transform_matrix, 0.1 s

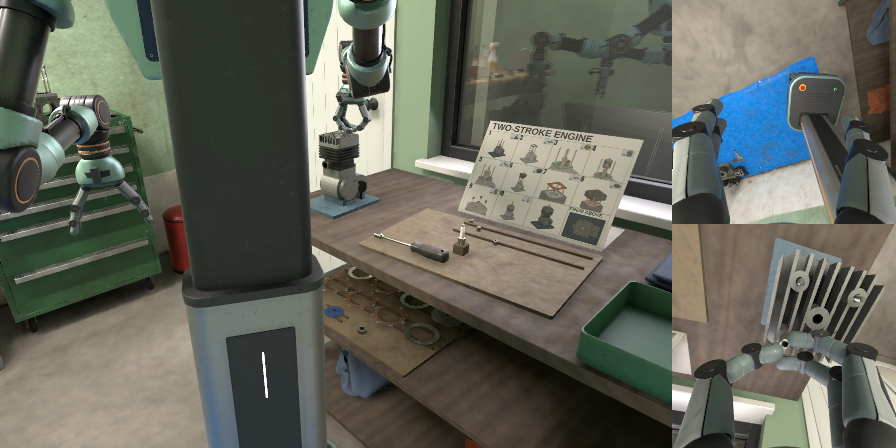R 637 -403 242, 0 0 -100, 69 72 0, 0, tips 0 -9 129, 12 11 132, -12 -2 127. L 275 257 166, -1 0 -100, 0 -100 0, 126, tips 0 75 145, 12 -74 147, -12 -74 147. Base. Camera -727 12 540, 89 -23 -40, -26 -97 -2
right matrix: -0.719 0.695 -0.003 0.637 0.695 0.719 0.000 -0.403 0.002 -0.003 -1.000 0.242; gripper: 0.000; thumb: 0.000 -0.009 0.129; index: 0.012 0.011 0.132; middle: -0.012 -0.002 0.127
left matrix: 1.000 0.000 -0.005 0.275 0.000 -1.000 -0.005 0.257 -0.005 0.005 -1.000 0.166; gripper: 0.126; thumb: 0.000 0.075 0.145; index: 0.012 -0.074 0.147; middle: -0.012 -0.074 0.147
base: 0.000 0.000 0.000

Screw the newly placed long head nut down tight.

right matrix: -0.284 0.959 -0.001 0.635 0.959 0.284 0.002 -0.402 0.002 -0.001 -1.000 0.241; thumb: 0.000 0.009 0.116; index: 0.012 -0.009 0.120; middle: -0.012 -0.009 0.122
left matrix: 1.000 0.001 -0.006 0.276 0.001 -1.000 -0.006 0.257 -0.006 0.006 -1.000 0.166
